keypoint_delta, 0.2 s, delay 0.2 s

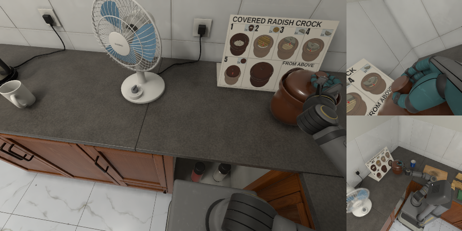R 473 354 419, 2 18 98, 100 -3 -2, 26, tips 14 33 103, 17 74 106, 3 69 105. Base. Camera 553, 0 80 59, 100 0 0

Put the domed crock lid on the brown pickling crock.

R500500499485501501514500500t500488501i500508500m500508500 B500500500
